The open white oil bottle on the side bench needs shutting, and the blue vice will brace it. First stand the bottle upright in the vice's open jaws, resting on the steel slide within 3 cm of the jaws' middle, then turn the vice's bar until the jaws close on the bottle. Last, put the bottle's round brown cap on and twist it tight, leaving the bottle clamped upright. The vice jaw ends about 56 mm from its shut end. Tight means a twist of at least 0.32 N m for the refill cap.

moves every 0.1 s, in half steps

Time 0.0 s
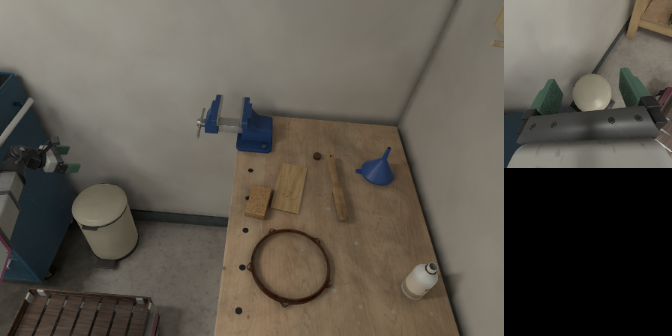C548 R341767497562557553560508421094e314737446

R500498500
R508494497
R519486489500502500500
R542472480500504500500
R566458466500506500500
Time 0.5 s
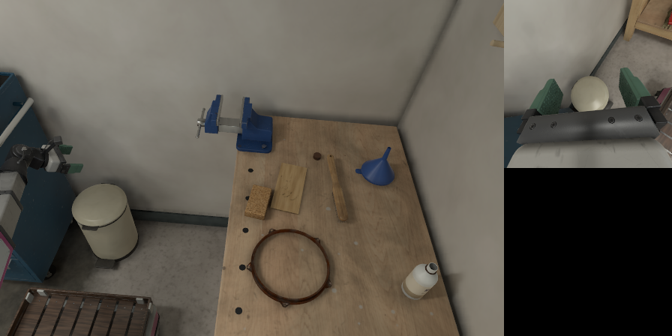C548 R346763494563557552559508419094e317735445

R587446454498508501500
R597436447498508501500
R603432446499510498500
R605432445499510498500
R605432445499510498500
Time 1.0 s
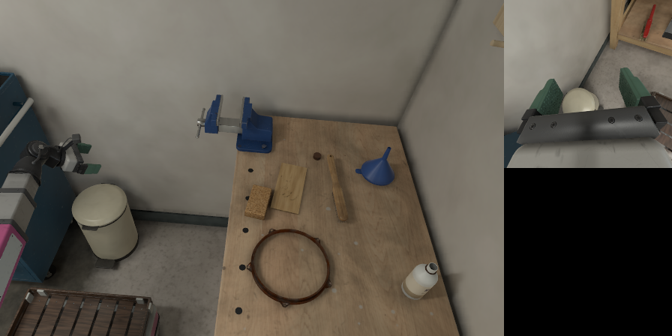C548 R372747480567558546552507415094e337721434

R605432445499510498500
R603432446500510500500
R603432446500510500500
R603432446499510498500
R603432446499510498500
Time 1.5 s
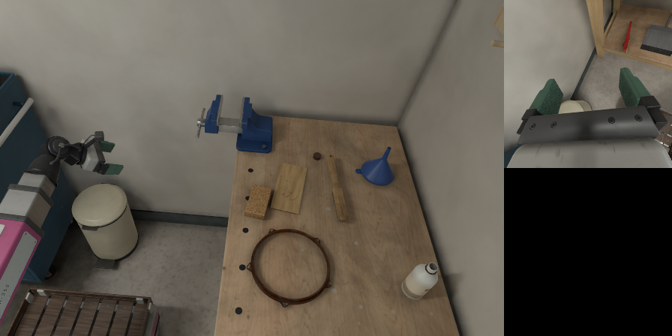C548 R399730466571559540545506411094e359706423

R603432446497510499500
R605432445497510499500
R603432446499510498500
R603432446499510498500
R603432446499510498500
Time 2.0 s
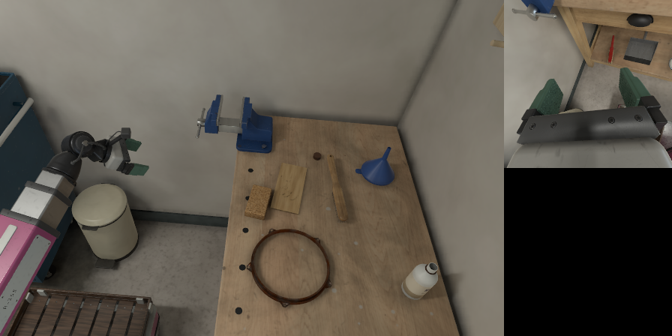C548 R426712451573559533537505407094e380691413

R603432446499512498500
R603434446500512500500
R604434447500510500500
R606436446497510499500
R607440444497510499500
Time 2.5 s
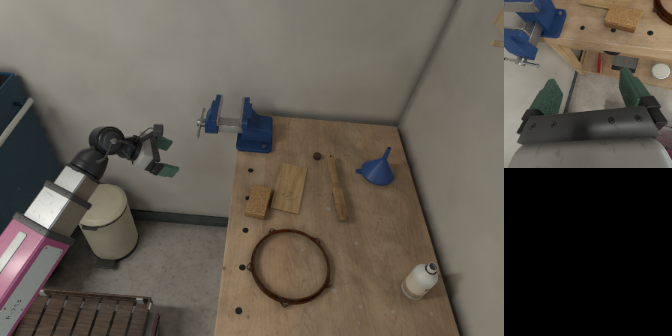C548 R453696437576560525529504404094e402677404

R608446442499510498500
R611454443499510498500
R614460441499510498500
R616466440499508498500
R616474440497508499500
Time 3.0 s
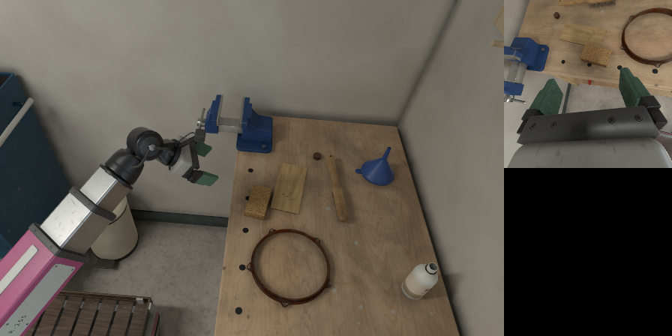C548 R483685420578560519522503402094e427666395

R616480440498508501500
R618486439500508500500
R618492439499508498500
R616496440497508499500
R619498440497508499500
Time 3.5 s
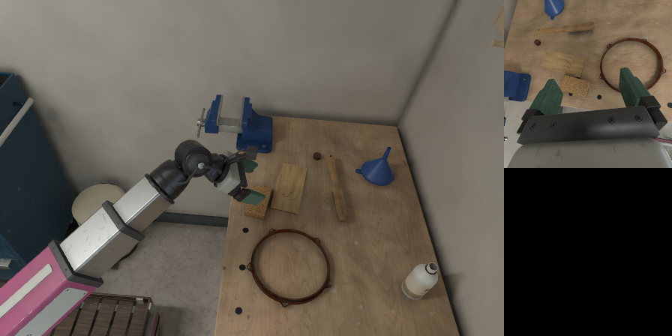C548 R514683404578561513515502401094e454663384

R619500440500508500500
R618500439500508500500
R616498440498508501500
R616498440497508499500
R618500439497508499500
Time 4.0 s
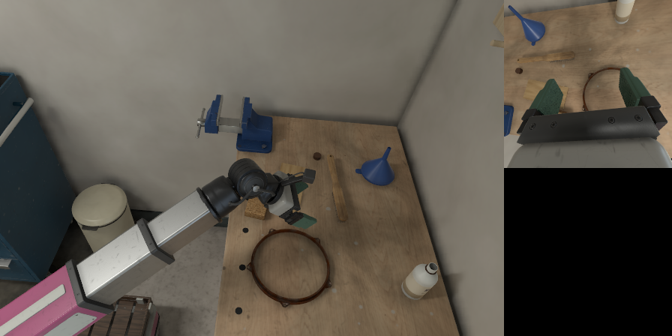C548 R545684387579561507508502400094e482662374

R618500439500508500500
R618498439500508500500
R615498438497508499500
R616500440497508499500
R617502441498508501500
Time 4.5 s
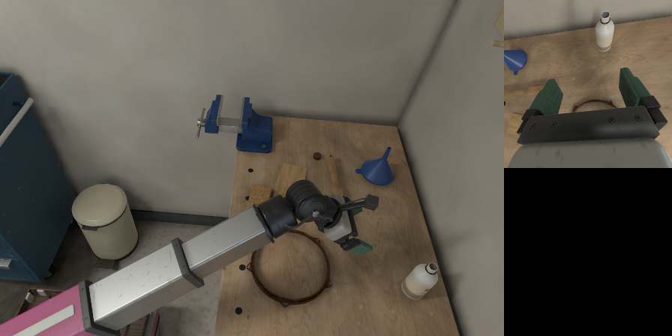C548 R576684371578562502501501400094e511662363

R619510447
R617524456500504500500
R610538470499504498500
R599548482
R574544492
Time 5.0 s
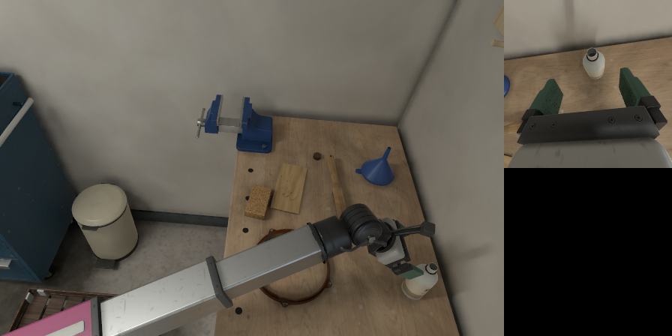C548 R605694362578562499498500400094e540668356

R547532498
R521516503
R507504503
hold
hold
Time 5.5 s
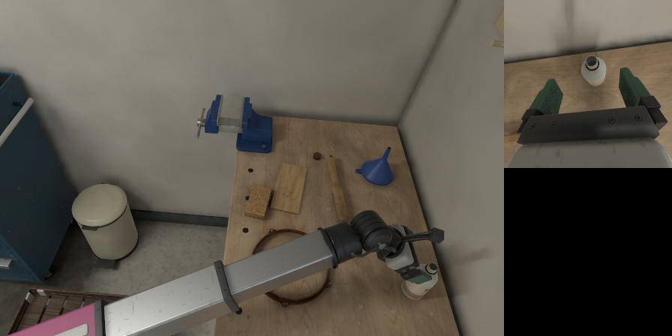C548 R609697361579562499498500400094e547672356

hold
R498496501
hold
R497494502
hold
R497494502
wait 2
R505508497
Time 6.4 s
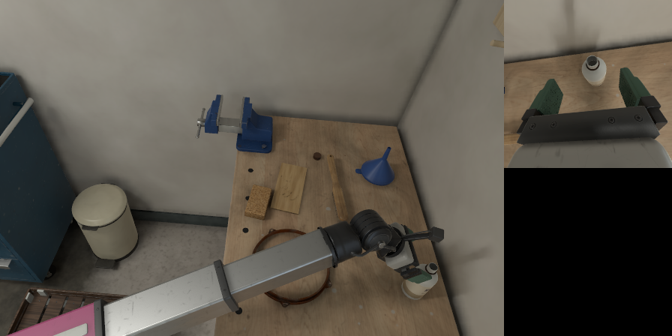C548 R609697362579562499498500400094e546672356

R514520493
R532540491
R546554489498500501500
R552558492
R547548495500500500500
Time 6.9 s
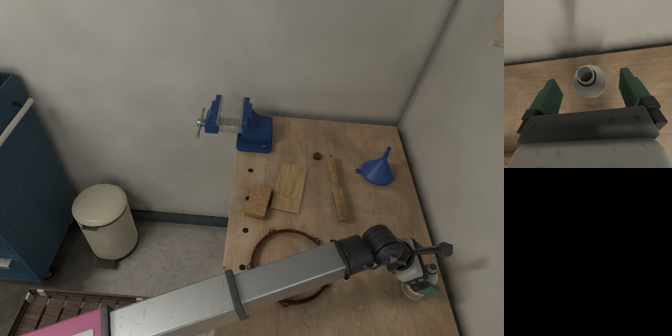C548 R620710359578562499498500400094e555682354

R536532500
R524520501
R513506501
hold
hold
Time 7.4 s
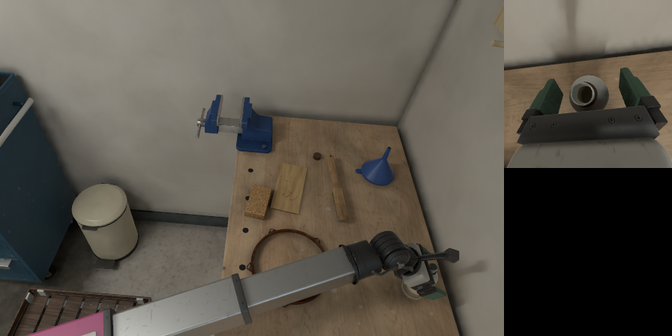C548 R624714359578562499498500400094e561687354

R497496502500500500460
R497496502500500500460
R498496501500500500460
R498496501500500500460
R498496501500500500490
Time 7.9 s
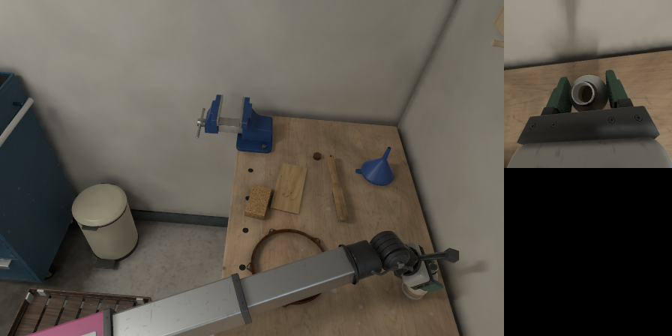C548 R624714359578562499498500400055e561687354

R498496501500500500490
R498496501500500500490
hold
hold
hold
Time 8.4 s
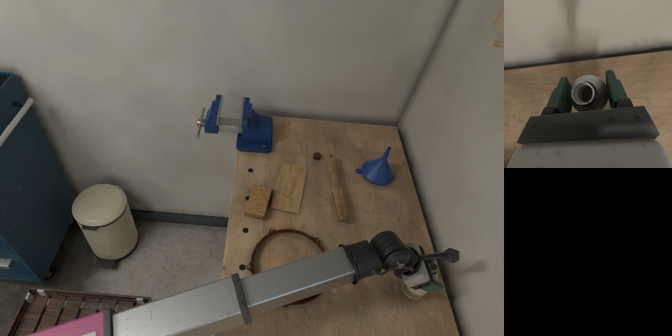C548 R624714359578562499498500400055e561687354

hold
R495486503
R492472506
R486446512500498500500
R481424518
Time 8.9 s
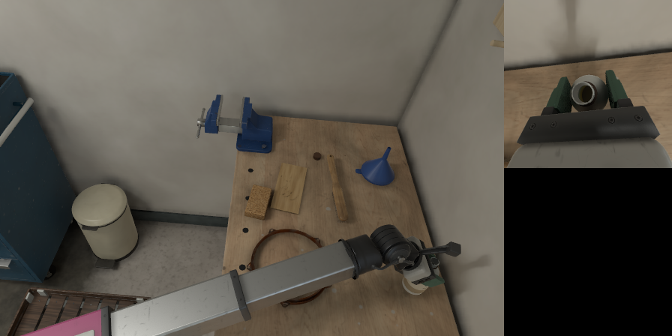C548 R623707360578563499499500400055e560682354

R475406524500498500500
R469396530500496500500
R459398539500494500500
R448404549499494498500
R437420561499492498500
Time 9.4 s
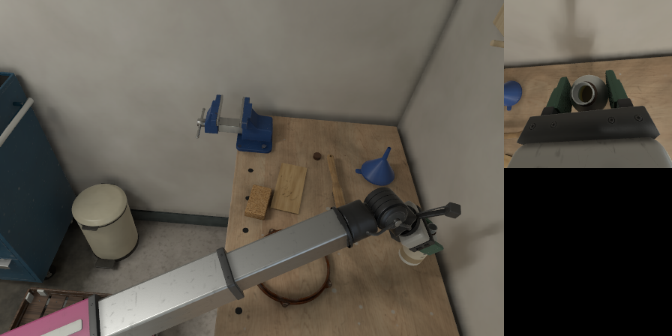C548 R613682370578562502503500400055e552660361

R430436568500490500500
R423454575502488499500
R418472579500486500500
R414486584500486500500
R414492584500486500500
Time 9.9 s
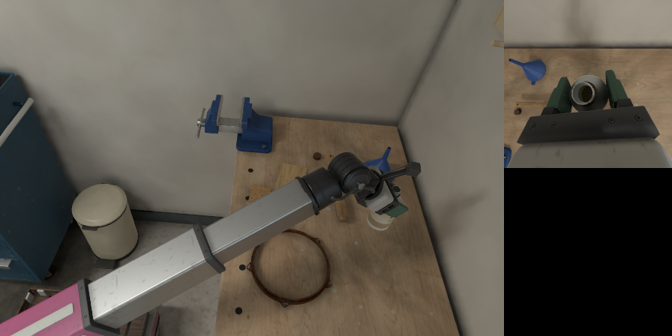C548 R592675390577563511514500401055e534652374

R414496584500486500500
R414496581500486500500
R416498583500486500500
R414498584500486500500
R414496584500486500500
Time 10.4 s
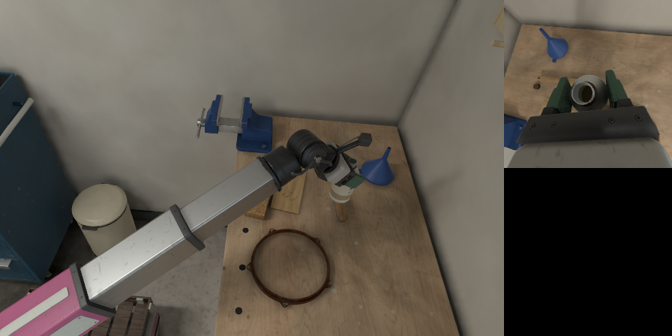C548 R571675412575563520526500404055e514652389

R413496582500486500500
R413496582500486500500
R413496582502486499500
R413496582502486499500
R414496584500486500500
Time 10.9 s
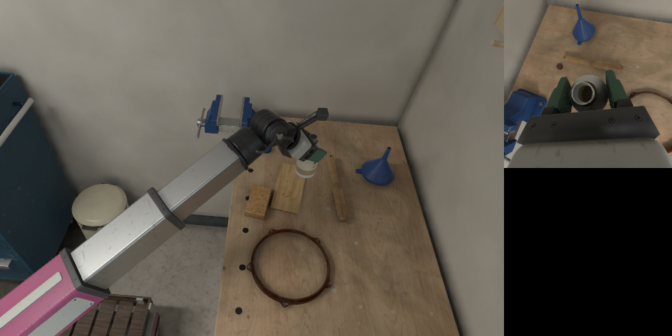C548 R548675433573562530538500408055e495653404

R414496584500486500500
R414496584501486502500
R413496582501486502500
R414498581500486500500
R414498581500486500500
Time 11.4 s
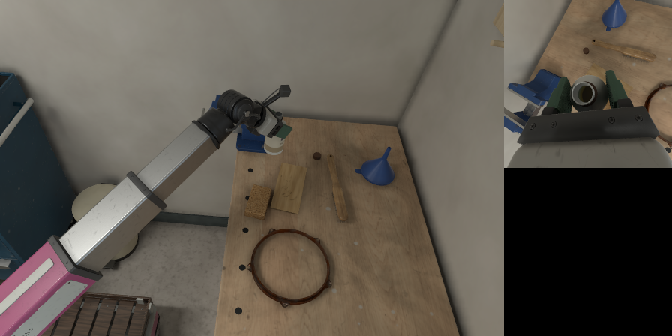C548 R526674455568562538549500413055e477652418

R414498584500486500500
R414496584500486500500
R413496582500486500500
R414496581500486500500
R416498580500486500500
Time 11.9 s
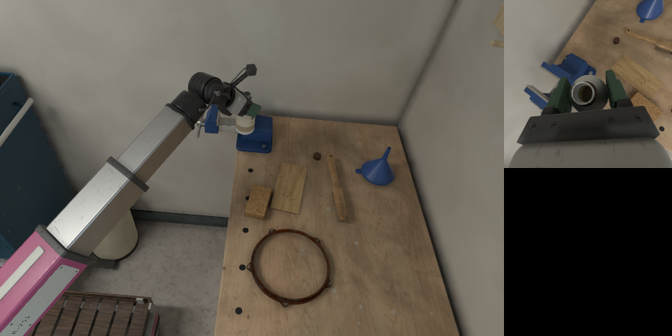C548 R504674476563562546559500419055e460652434

R423498573500486500500
R436498562500488500500
R455498544500492500500
R470498527
R486496512
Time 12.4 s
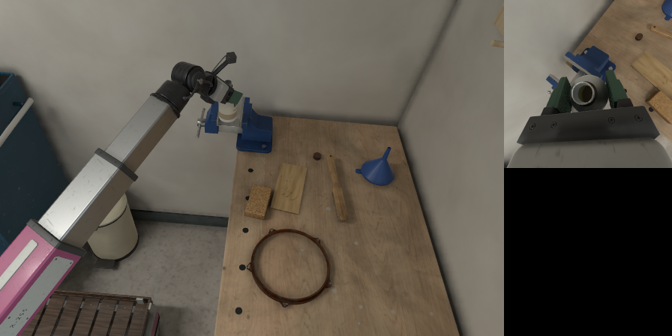C548 R492674488560562550565500424055e449653444

hold
hold
hold
hold
hold
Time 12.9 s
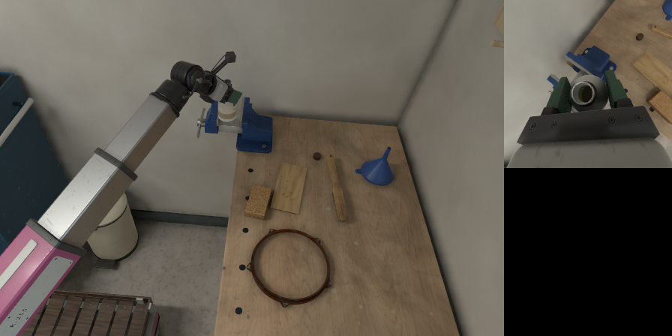C548 R492674488560562551565500424055e448652445

R500500500
hold
hold
hold
R499500513500498500500
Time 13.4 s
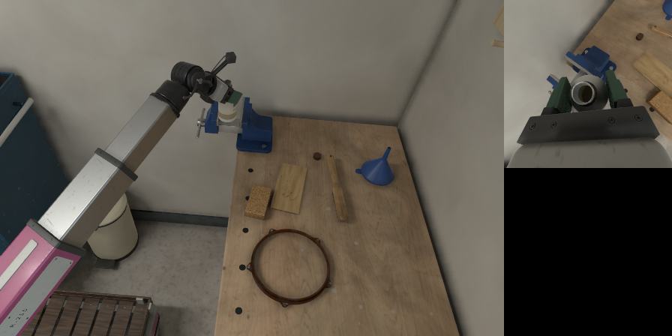C548 R492675488560562551565500424055e448653445

R503506529
R506514556
R508522577
R508538581
R509554571
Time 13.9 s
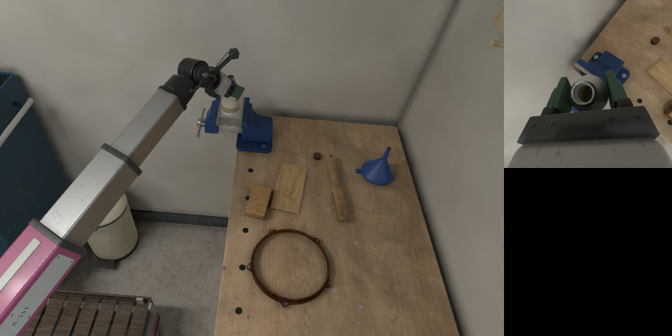C548 R494682505559562551565500424055e451657458

R503566548
R501570526
R498558508
R498544501
R499528498
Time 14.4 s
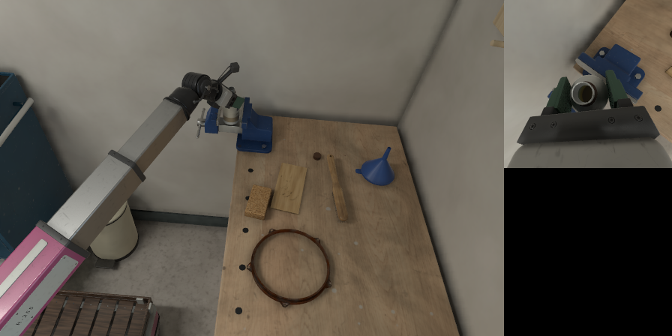C548 R495697510559562551565500424055e452672464

R500518500
R498508501
R498504501
hold
hold
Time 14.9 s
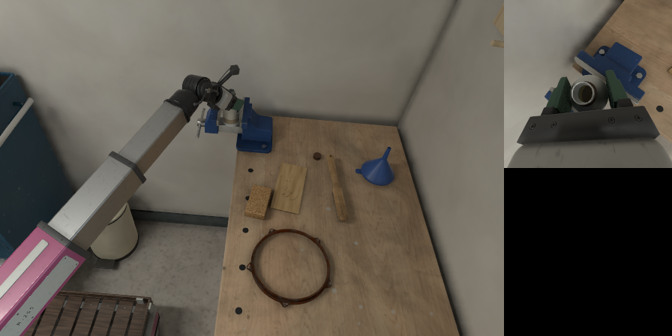C548 R495698510559562551565500424055e452674464

R498504501500500500539
hold
hold
hold
R495492496
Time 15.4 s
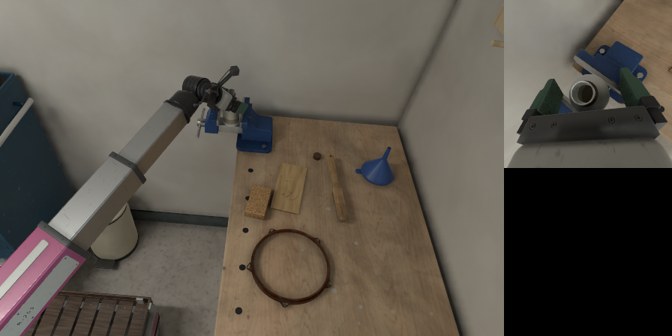C548 R495699510559562551565500424094e452674464

R488484489
R472470476
R453452462
R437444456503506498460
R424448457508514490460
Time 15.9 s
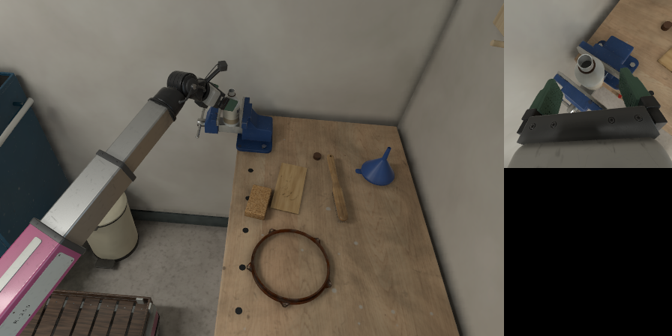C548 R484689501561561550563500423093e443667457

R417472473514528481460
R415498492517540472460
R419520508520548465460
R423530510518550459460
R433546508516550458479
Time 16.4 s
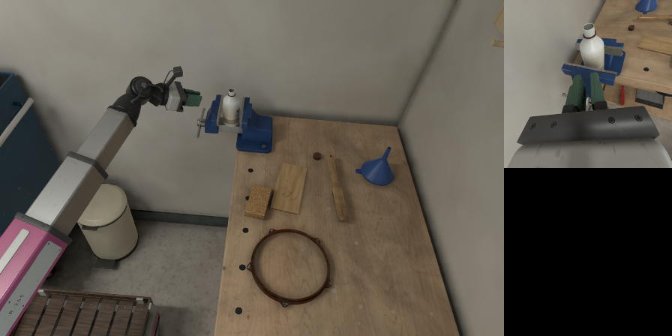C548 R463692500590532528530500405000e412679462

R443562504511550459500
R458576502508546461500
R476584499504540466500
R490576499501530473500
R497554499499520484500
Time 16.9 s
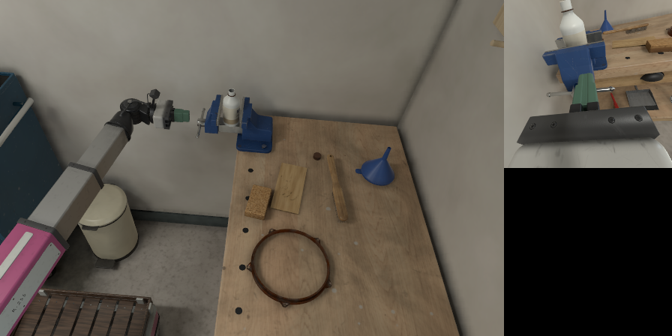C548 R455712501600502496496500400000e398710478

R497530499499512491500
R500512500
R500502500
hold
hold
R522498500
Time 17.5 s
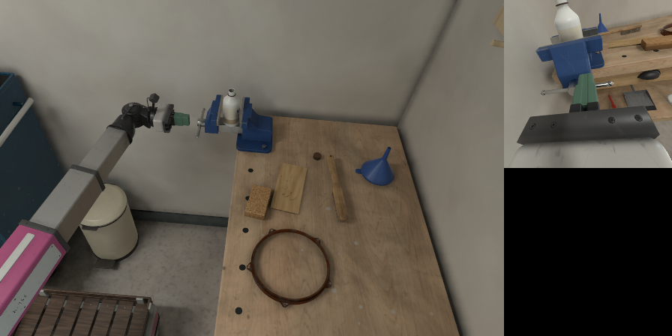C548 R455714500600500492492500400000e398715480

R544500497
R555502497
R550504496
R531514489
R511530481
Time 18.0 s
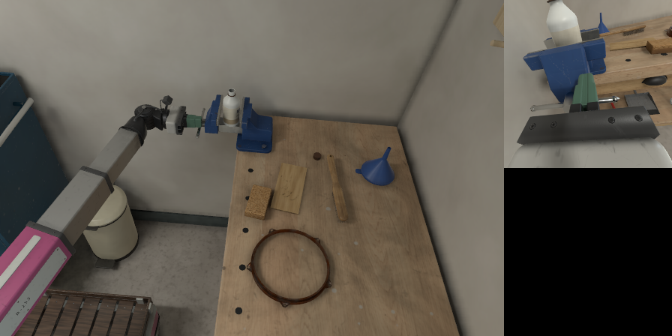C548 R466716499600500492492500400000e408717479

R499552481
R499568491
R501584512499500503500
R504580538
R506560570
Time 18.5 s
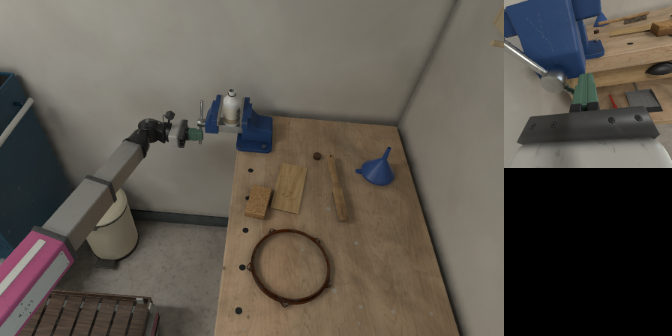C548 R466732500600500493493500400000e409731480

R508532588
R509494593
R508466591
R508436577
R505414540
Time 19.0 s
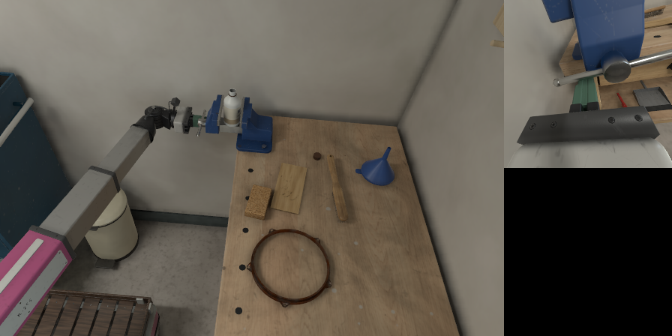C548 R468731518600500492492501400000e411728499

R502404499
R498408465
R495434431
R495464412
R495502410
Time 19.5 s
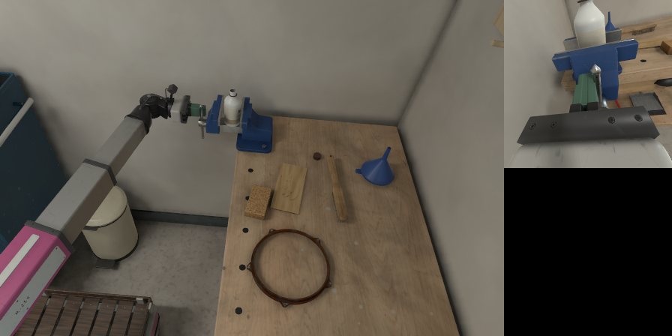C548 R468713510600501494494500400000e410713489

R493532411
R495562424
R497584452
R501592502
R503590534
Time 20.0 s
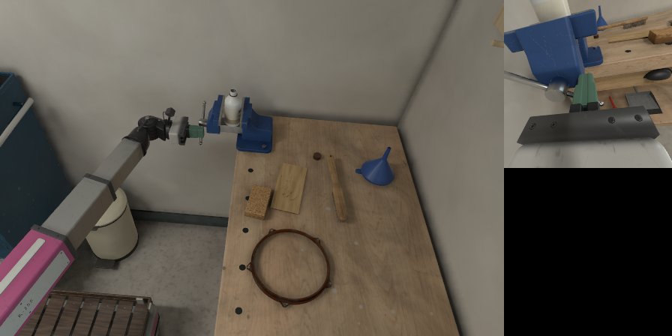C548 R468727497600499493493501400000e409727477

R507566568
R507536587
R510500594
R509470593
R508440581
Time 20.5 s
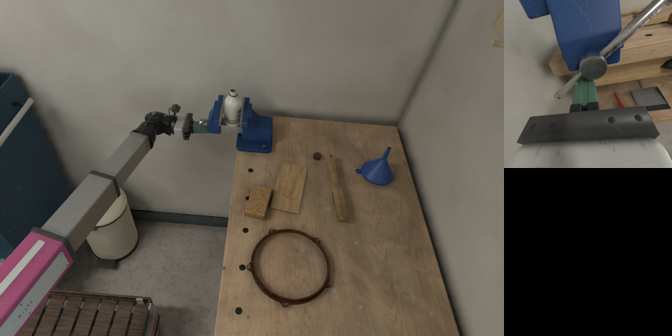C548 R469733514600500492492501400000e412731495

R505418552
R503408501
R498412465
R496432433
R494464415
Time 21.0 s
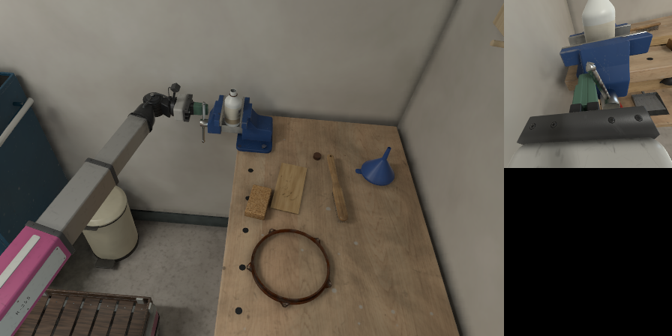C548 R470714514600501493493500400000e412714494

R495502410
R495532410
R495560424
R499492510500500500510
R502466549501498502505
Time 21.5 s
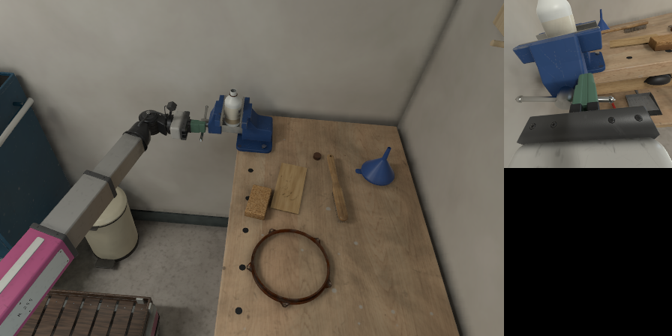C548 R469717500600500494494501400002e411718480

R501474533
hold
R500500500
R501500497
R498504479497502499500
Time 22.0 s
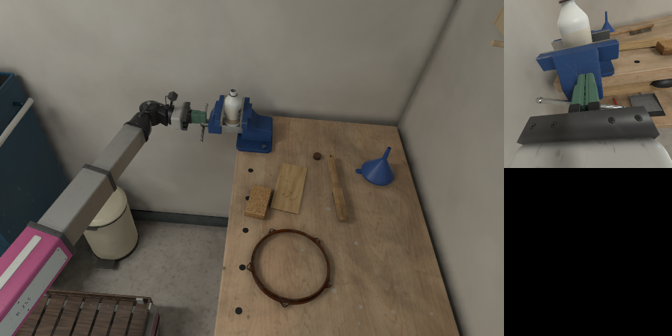C548 R469714504600501494494501400000e411715483

R499512462496504498500
R500526460
R499538469
R498538482
R499532491
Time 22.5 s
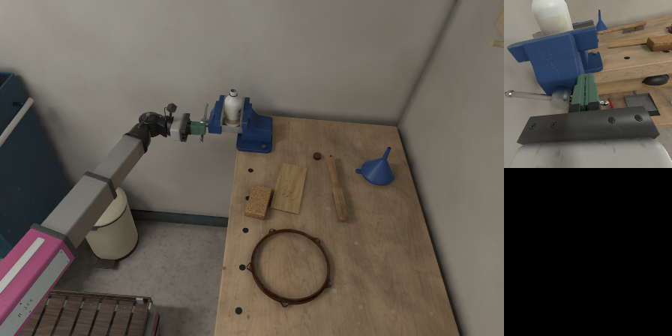C548 R469721496600499493493500400000e411722476

R499516498
R499508498
hold
hold
R499516503
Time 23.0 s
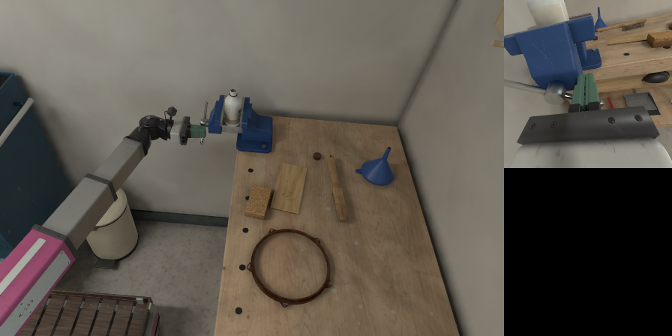C548 R469724496600499493493500400000e411724476

R500534507
R502554521
R504560536
R506552556
R505536566
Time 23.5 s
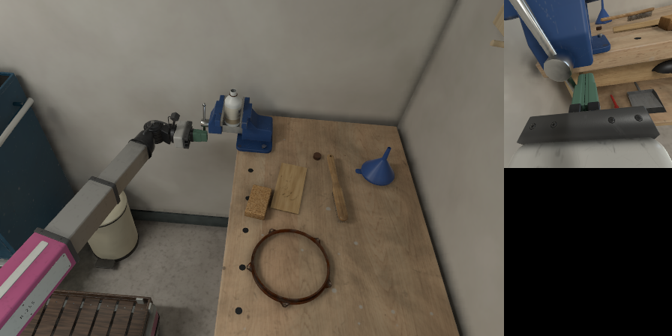C548 R470736504600499493493500400000e412734482

R506518563
R505504552
R504500536
hold
hold
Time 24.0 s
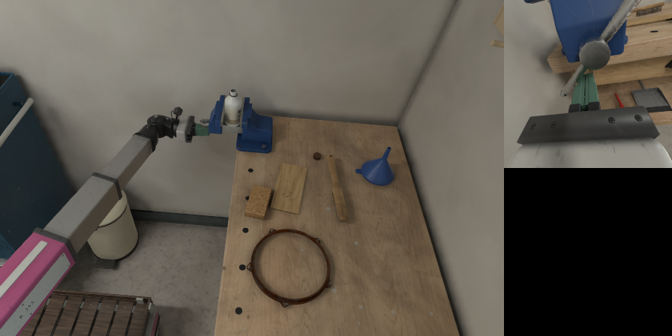C548 R471737512600499493493500400000e413735492

R500498500
R499496503
R502492513
R502486525
R503476537500500500500
